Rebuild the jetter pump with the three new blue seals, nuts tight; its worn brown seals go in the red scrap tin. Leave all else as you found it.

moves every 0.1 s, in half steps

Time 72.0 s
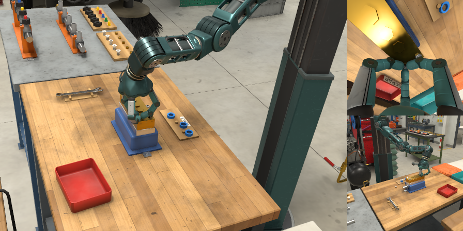C534 R489674501514599498578487439008t500488635i511506636m489506636e539618539

R500502500500388500500i495497497
R501502498500388500500i494497496m505497497
R503502500499388502500t500504498m506497496
R502502501499388502500t500505497i493496494m507496495
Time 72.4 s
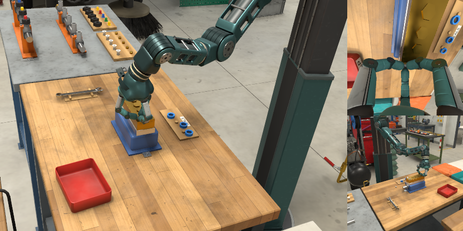C534 R489674501511599509598488518008t500488635i511506636m489506636e544628544

R502502501500394500500
R500502500500434500500t500506496i492495493m508496494
hold
R500502500498496499500t500507496i490494492m509495493
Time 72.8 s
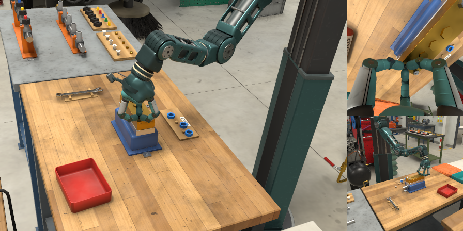C534 R489674501506599513583488554008t500488635i511506636m489506636e545632548

hold
Rt500508495i489494491m510494492
Rt500506496i491495493m508495494
R502504501500502500500t500502499i497498498m503498498
R502504501500506500500t500499500i501500500m499500500
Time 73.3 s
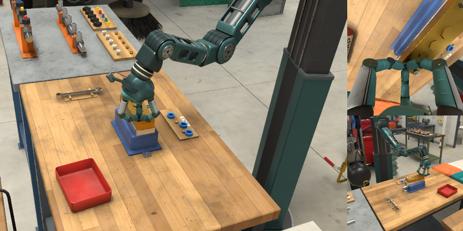C534 R489674501506599512583488554008t500488635i511506636m489506636e545632548

R500504500500520500500t500498500i501501500m499501500
R500504500500542500500t500497500i502501500m498501500
R500502500500574500500i502501500m498501500
R499500502500600500500i502501500m498501500
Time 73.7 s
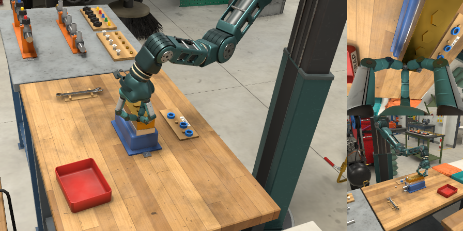C534 R489675501511599508598488515013t500485635i513507636m487507635e545630546

R499498502500612500500
R500498500500614500500
R498498499500616500500
R498500499500616500500
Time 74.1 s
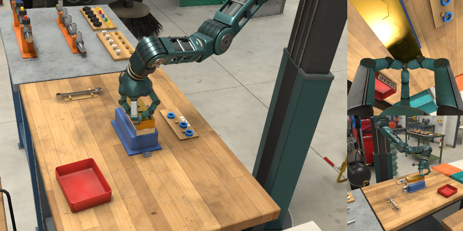C534 R489675501514599496575487435014t500485635i513508636m486508636e540621540

R500502500501614498500t500499501
R499500502503606500500
R500498503502566501500m500500501
R502500501500524500500
